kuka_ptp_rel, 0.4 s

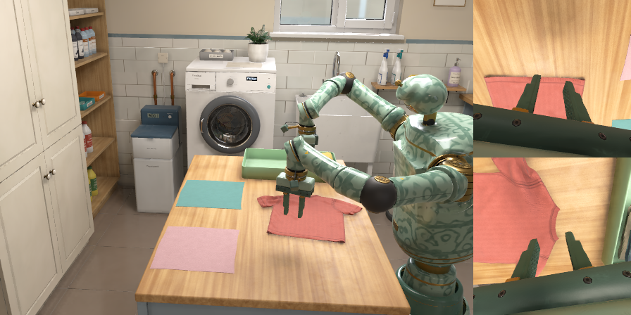R joints 138 36 -122 106 142 -87 -102, 488 -170 147, 1 3 -100, 11 -99 -3, 40. L joints 107 38 -87 92 134 -117 -16, 547 192 118, 0 -1 -100, 94 -34 1, 36. Torso joints 251. Base. Camera 654 1440 778, 6 -93 -36, -100 -7 1

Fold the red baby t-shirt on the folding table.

R: PTP_REL {A1 -1.82, A2 -4.37, A3 0.14, A4 -6.37, A5 1.77, A6 -1.83, A7 11.65}
L: PTP_REL {A1 -0.33, A2 -2.13, A3 -0.61, A4 -1.07, A5 -1.55, A6 1.44, A7 2.85}
SET_torso({t1 -1.6})
